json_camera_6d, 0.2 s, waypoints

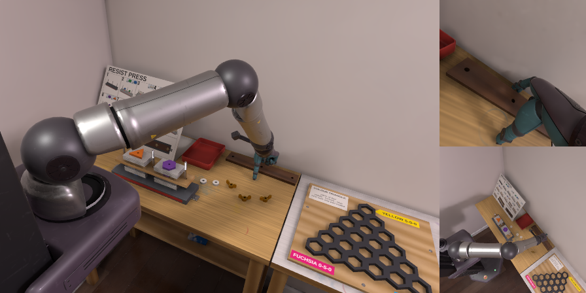R 158 87 1123, -7 82 56, 46 -47 75, 96, tips 14 -11 123, 24 104 125, 7 104 125, -10 40 66, -21 39 60. Base. Camera 700, 8 -83 -56
{"arm": {"position": [0.158, 0.087, 1.123], "rotation": [-0.886, -0.313, 0.343, 0.459, -0.474, 0.752], "gripper": 0.096, "thumb": [0.014, -0.011, 0.123], "index": [0.024, 0.104, 0.125], "middle": [0.007, 0.104, 0.125], "ring": [-0.010, 0.040, 0.066], "little": [-0.021, 0.039, 0.060]}, "base": [0.000, 0.000, 0.000]}

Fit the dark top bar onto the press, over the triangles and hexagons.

{"arm": {"position": [0.158, 0.087, 1.123], "rotation": [-0.886, -0.313, 0.342, 0.458, -0.472, 0.753], "gripper": 0.086, "thumb": [0.015, -0.003, 0.124], "index": [0.024, 0.098, 0.125], "middle": [0.007, 0.098, 0.125], "ring": [-0.010, 0.040, 0.065], "little": [-0.021, 0.039, 0.060]}, "base": [0.000, 0.000, 0.000]}
